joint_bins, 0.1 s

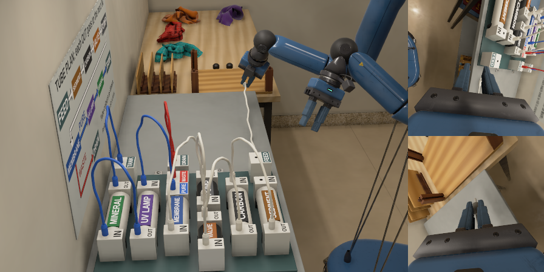R joints 21 8 104 -26 -92 -79, 476 -471 77, 13 -51 -85, -77 49 -41, 13. L joints -44 4 122 -36 -110 -67, 435 41 152, 50 29 -81, 86 -14 48, 29. Torso joints 726. Base. Camera 970 1288 848, -16 -86 -48, -98 20 -3

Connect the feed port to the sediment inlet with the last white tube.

133 126 134 139 128 133 0 128 128 128 128 128 128 81 128 128 128 128
